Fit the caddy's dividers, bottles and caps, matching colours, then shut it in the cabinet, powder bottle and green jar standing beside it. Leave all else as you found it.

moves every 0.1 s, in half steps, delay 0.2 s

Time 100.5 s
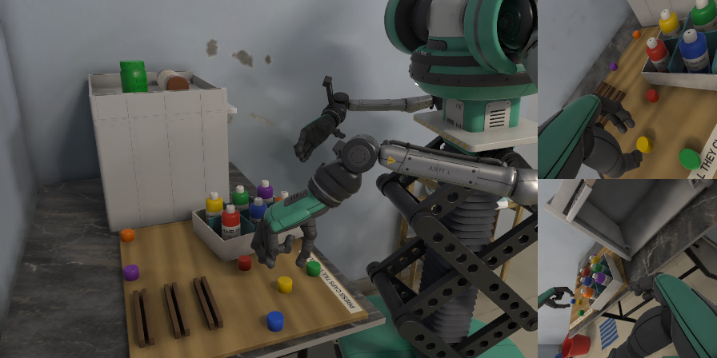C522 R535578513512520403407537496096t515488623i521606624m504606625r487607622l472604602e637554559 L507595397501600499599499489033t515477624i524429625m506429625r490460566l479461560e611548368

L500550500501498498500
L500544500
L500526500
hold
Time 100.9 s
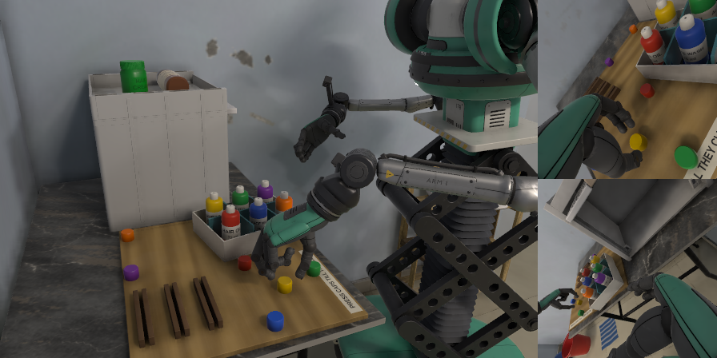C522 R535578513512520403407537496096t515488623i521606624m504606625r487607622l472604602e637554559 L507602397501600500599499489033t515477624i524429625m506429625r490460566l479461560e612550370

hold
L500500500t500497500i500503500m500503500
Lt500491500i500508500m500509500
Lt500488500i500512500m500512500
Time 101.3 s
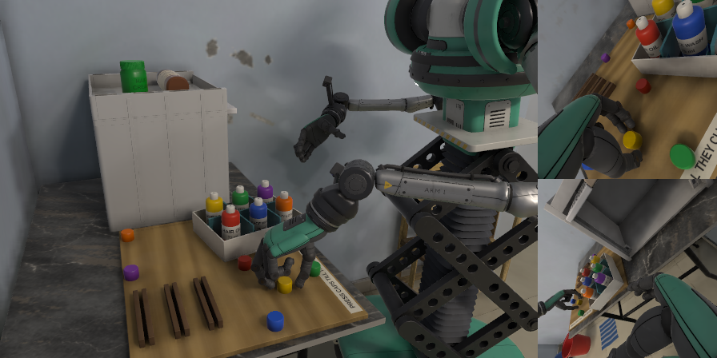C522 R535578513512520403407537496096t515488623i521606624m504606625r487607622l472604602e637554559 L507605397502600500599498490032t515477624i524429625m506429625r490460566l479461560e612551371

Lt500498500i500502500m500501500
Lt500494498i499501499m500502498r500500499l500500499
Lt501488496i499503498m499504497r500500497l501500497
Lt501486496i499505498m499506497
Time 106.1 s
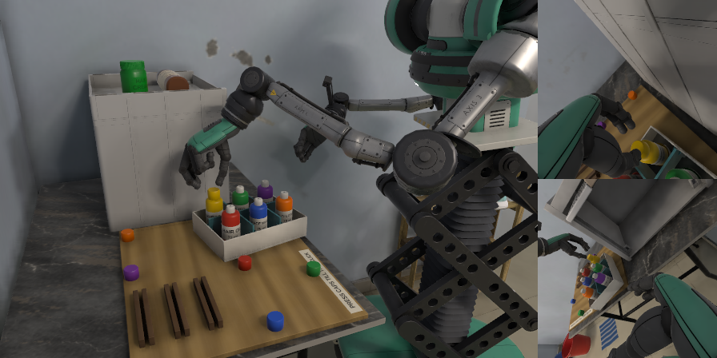C522 R535578513512520403407537496096t515488623i521606624m504606625r487607622l472604602e637554559 L468579446501600499599499514029t514475624i524432625m506430626r490458559l478459553e561554405

L496502499r500500502l501500503
L500506500r500500502l500500502
L500512500
L500518500500500497500r500500501l500500501
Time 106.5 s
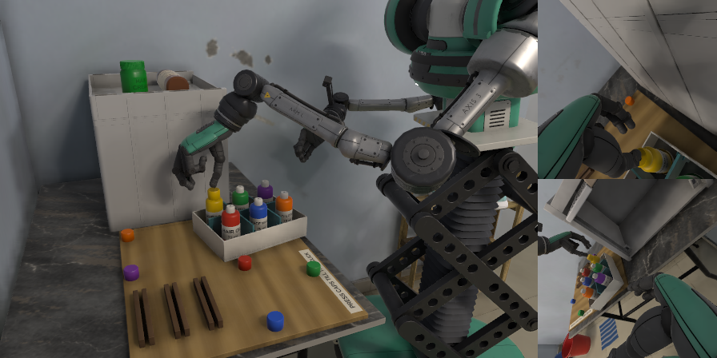C522 R535578513512520403407537496096t515488623i521606624m504606625r487607622l472604602e637554559 L466580446501600500600499507030t514475624i524431625m506430626r490459564l479461558e560553404

L501528498t501500500r500501501
L501538498501500496500
L501546498499500494500
L500546497
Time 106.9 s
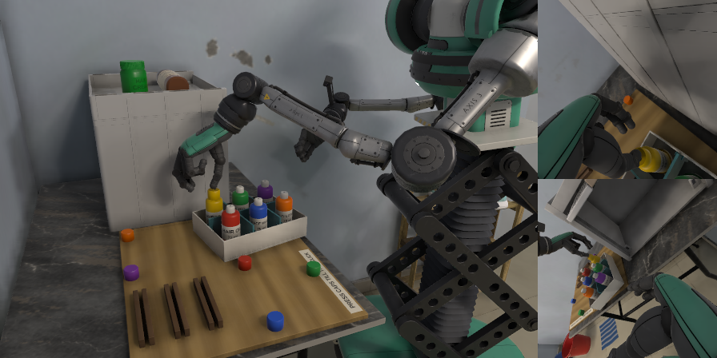C522 R536578513512520403407537496096t515488623i521606624m504606625r487607622l472604602e637554559 L466581446501600500600499507030t515476624i524431625m506430626r490460566l478461559e560553405

L501542496
L502526497499498502500t502500502
L502506497498498506500t502503502i500497500m500498500
L502496497498500506500
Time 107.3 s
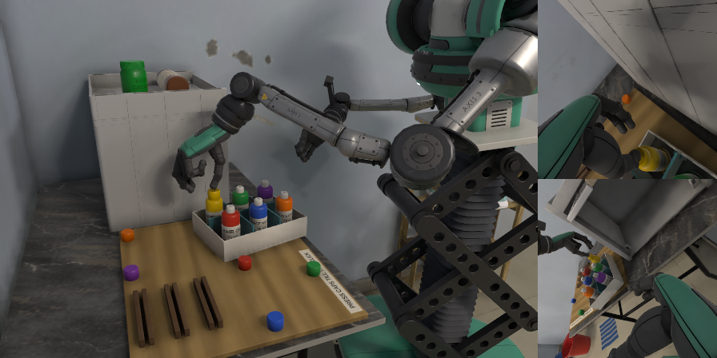C522 R536578513512520403407537496096t515488623i521606624m504606625r487607622l472604602e637554559 L466581446504600500600496507030t514475623i524431625m506430626r490460566l478461559e559553405

L508490499t502504501
L522490501t501503501
L530494500t500501500
L527502500t499499499
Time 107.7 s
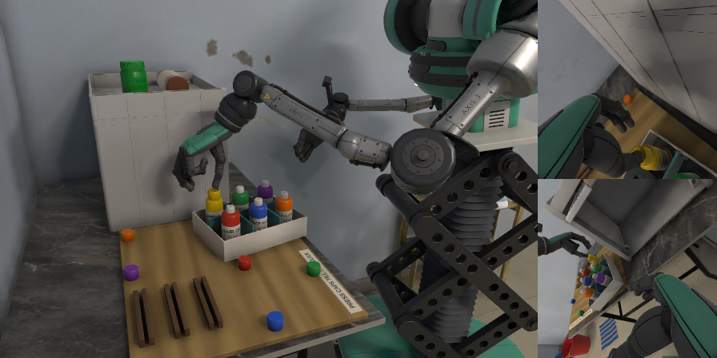C522 R535578513512520403407537496096t515488623i521606624m504606625r487607622l472604602e637554559 L467580446502600500600498507035t516478625i524428625m506428626r490460566l478461559e560554404

L517506500
L507516500
L500524500t500497500i500502500m500503500
L498522499t500491500i500508500m500509500
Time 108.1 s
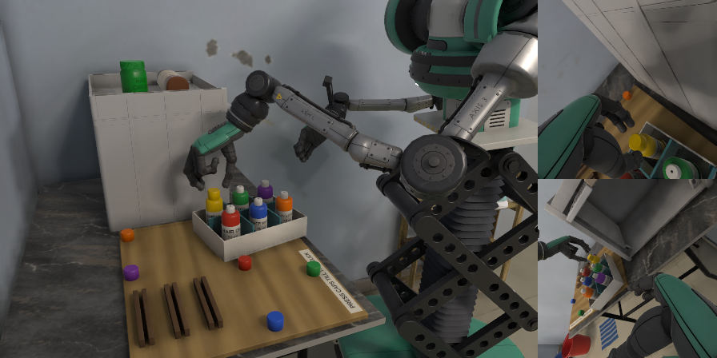C522 R535578513512520403407537496096t515488623i521606624m504606625r487607622l472604602e637554559 L472580446501600500600499507035t515478624i524428625m506428626r490460566l478461559e564556402

L500512500t500489500i500511500m500513500
Lt500489500i500512500m500511500
Lt500499499i500499500m500501499
L500502500t501492497i499500499m500502497r500500499l501500499
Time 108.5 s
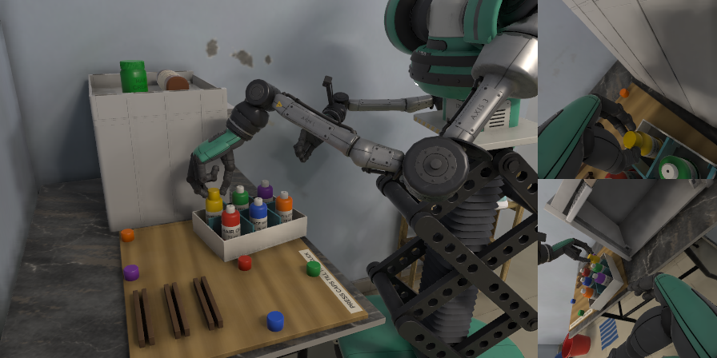C522 R535578513512520403407537496096t515488623i521606624m504606625r487607622l472604602e637554559 L472584446501600500600499507020t515472625i524436626m506437627r490460566l478461559e565556403

L500502500t501486495i499502498m499505496r500500497l501500497
L500494500t501486496i499505498m499507497
L500488500t501487496i499507498m500508497r500500497l501500497
L500488500r500500497
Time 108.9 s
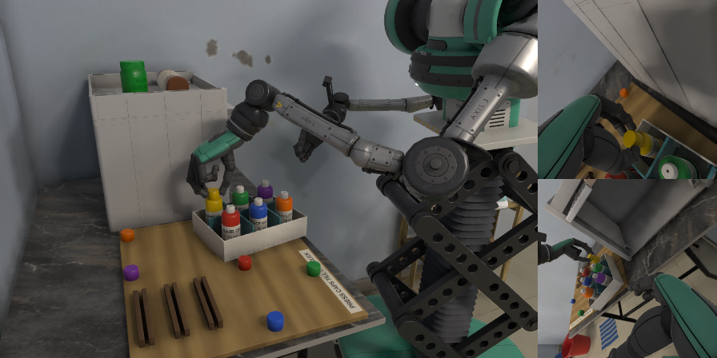C522 R535578513512520403407537496096t515488623i521606624m504606625r487607622l472604602e637554559 L472584446501600500600499507019t516470624i524435625m506436625r490460564l479461557e565556402

Ll501499498
Lr500500497l500500498
hold
Lr500499497l500500498
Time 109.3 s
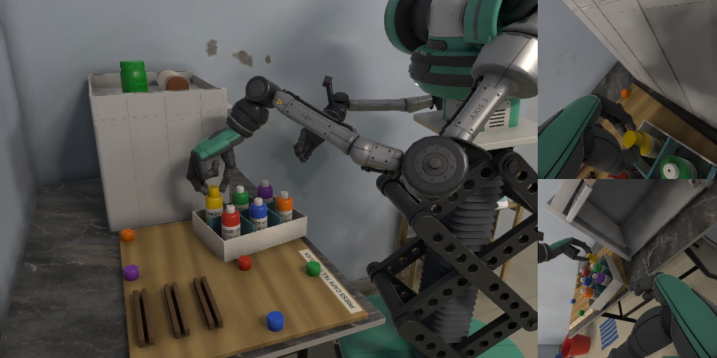C522 R535578513512520403407537496096t515488623i521606624m504606625r487607622l472604602e637554559 L472582446501600500600499507019t516470624i524436625m507436625r490460561l479460555e565556402

L500504500
L500508500t500490498i499505499m499506498
L500508500t500497499i500502499m500502499r500501501l500500501
L500506500t500501500i500499500m500499500
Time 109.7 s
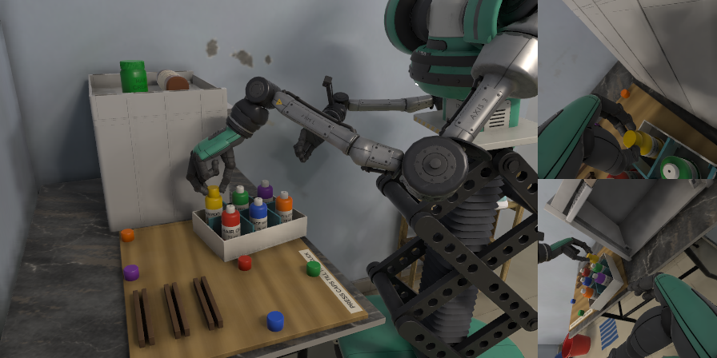C522 R535578513512520403407537496096t515488623i521606624m504606625r487607622l472604602e637554559 L472583446501600500600499507019t516470624i524436625m507436625r490459558l479460552e565556402

Lt500501500i500498500
L502496501t500501500i500498500m500498500
L502480501t500502500i500498500m500498500
L501460496i500498500m500498500e489488492
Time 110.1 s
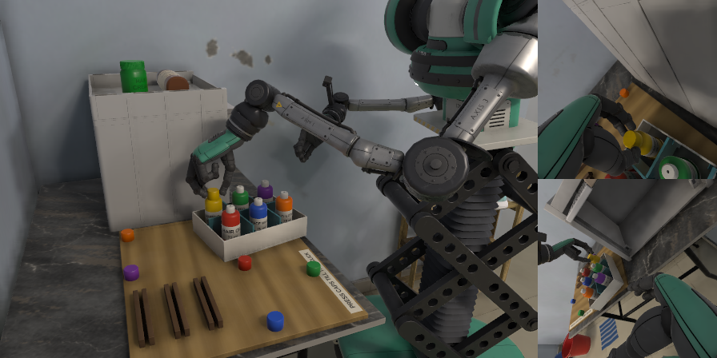C522 R535578513512520403407537496096t515488623i521606624m504606625r487607622l472604602e637554559 L472584446501600500600499507023t515472624i524434625m506435625r490461559l478460553e565556403

L509450477500496500500t500504500i500496500m500495500r500500502l500500502e495488479
L523452455500492500500r500500504l501501503
L537474433500490500500r500500503l501502503
L543490418500488500500r500500502l501501503
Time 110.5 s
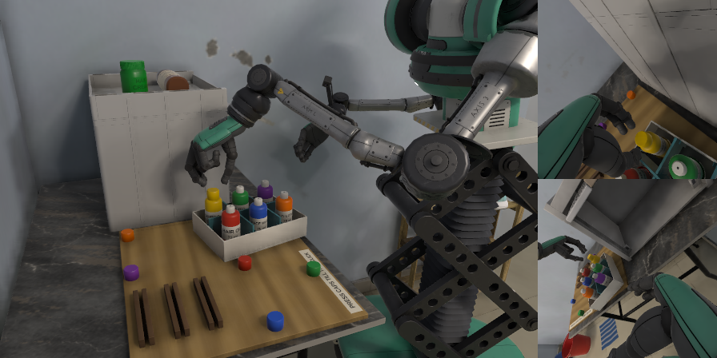C522 R535578513512520403407537496096t515488623i521606624m504606625r487607622l472604602e637554559 L473576443501600500600499509029t515475624i524431625m506431625r490461560l478460554e564555401

L548500411500488500500t500501500r500500502
L547504413498488499500r500500502
L541524421498488499500r500500502l500500501
L534546433501488498500
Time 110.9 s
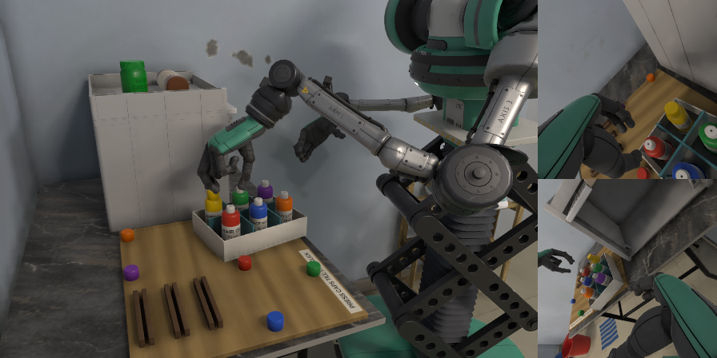C522 R535578513512520403407537496096t515488623i521606624m504606625r487607622l472604602e637554559 L482574426500600500598500517033t515477624i524430625m506429625r490461564l479462558e573556390

L524568458r500499501l500499501
L510580483r500499501
L502574497
L500554500
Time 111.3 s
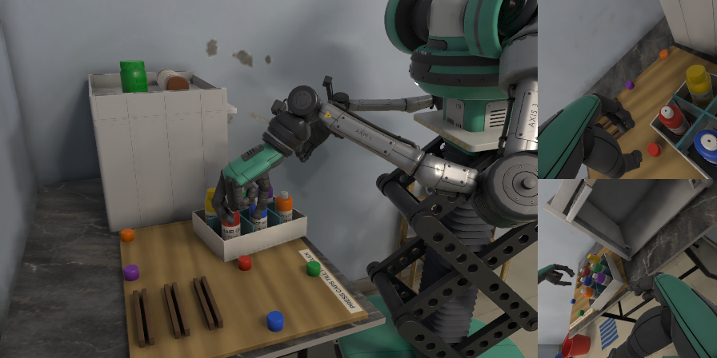C522 R535578513512520403407537496096t515488623i521606624m504606625r487607622l472604602e637554559 L489585414501600500597499524033t515477624i524430625m506429625r490460565l479461559e586557383

L500528500
hold
hold
hold
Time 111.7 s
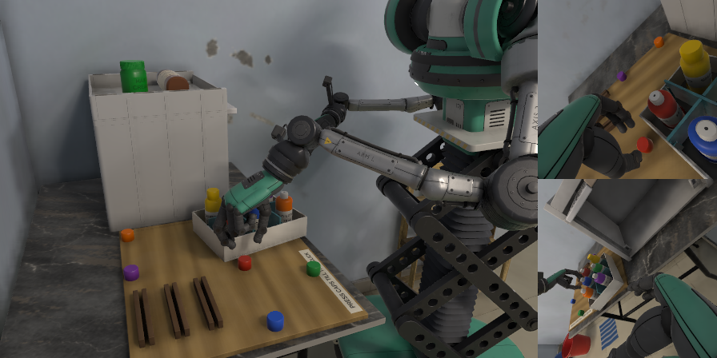C522 R535578513512520403407537496096t515488623i521606624m504606625r487607622l472604602e637554559 L489594414501600500597499524033t515477624i524430625m506429625r490460566l479461559e589559384

L500520500
L500542500497500500500e506504502
L502552501e506506502
L500544500e506506505
L500526500e504504505
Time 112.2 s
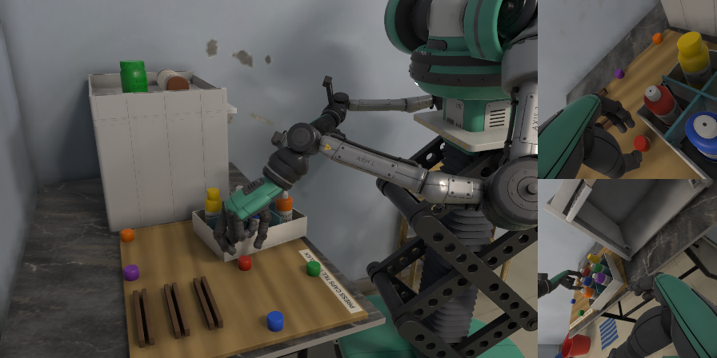C522 R535578513512520403407537496096t515488623i521606624m504606625r487607622l472604602e637554559 L489599414501600499597499524033t515477624i524430625m506429625r490460566l479461559e590559384

hold
hold
Lt500498500i500502500m500503500
Lt500492500i500507500m500509500
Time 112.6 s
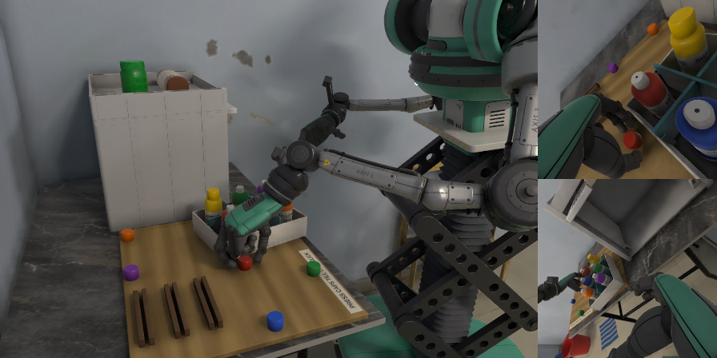C522 R535578513512520403407537496096t515488623i521606624m504606625r487607622l472604602e637554559 L489605414501600499597499524033t515477624i524430625m506429625r490460566l479461559e591560385

Lt500489500i500511500m500512500
Lt500489500i500511500m500508500
Lt500499499i499499500m500501499
Lt501493497i499499499m499503497r500500499l500500499
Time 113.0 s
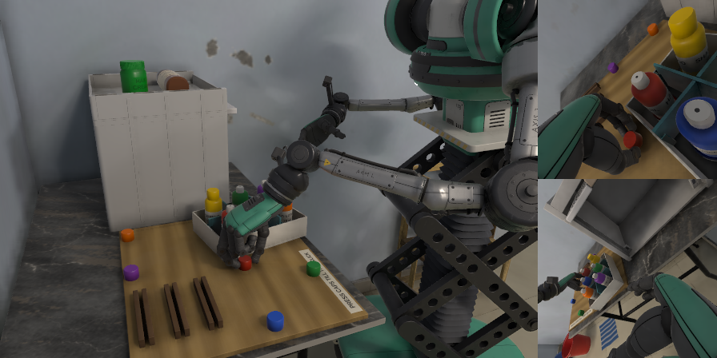C522 R535578513512520403407537496096t515488623i521606624m504606625r487607622l472604602e637554559 L489605414501600499597500524020t515472625i524437626m507437626r490460566l479461559e591560385

Lt501490496i499501498m499504497r500500497l501500497
Lt501491498i499503499
Lt500491498i499505499m500506498r500500497l501499497
Lr500500497
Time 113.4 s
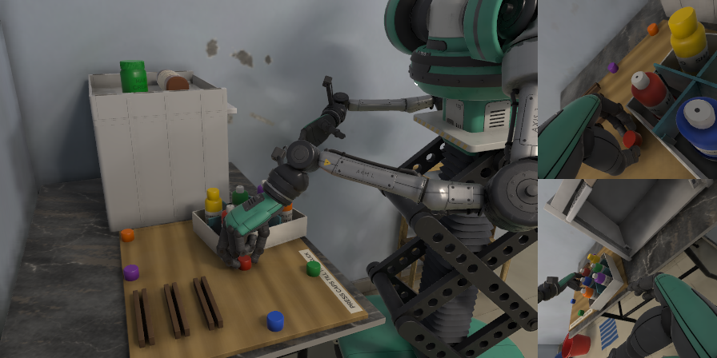C522 R535578513512520403407537496096t515488623i521606624m504606625r487607622l472604602e637554559 L489605414501600499597499524019t515470624i524436625m506436625r490460564l479461557e591560385

Ll500500498
Lr500500497l500500498
hold
L500496500r500499497l500499498
L500476500
